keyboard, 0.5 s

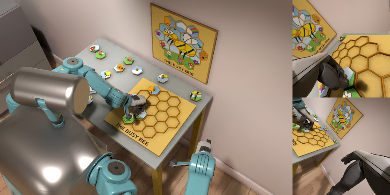R 148 912 383, 0 100 0, 40 0 92, 96, tips 15 -12 123, 21 106 124, 4 106 125. L -88 1063 705, 0 100 0, -76 0 -65, 9, tips 16 -30 124, 16 -63 125, 7 -44 66. Base. Camera 1104, -4 80 60, 100 5 0

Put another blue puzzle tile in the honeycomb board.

L> r18 w1 z4 thumb 0 2 0 index 0 -2 0 middle 0 0 8
